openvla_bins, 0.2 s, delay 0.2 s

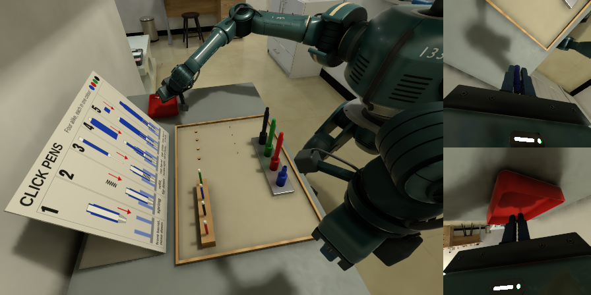R -234 -201 844, -51 17 84, -66 55 -51, 5. L 170 150 304, 3 70 71, 85 -39 35, 13. Base. Camera 503, -3 -70 -72

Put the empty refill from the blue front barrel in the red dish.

128 129 129 128 128 128 14 128 128 128 128 128 128 20 128 128 128
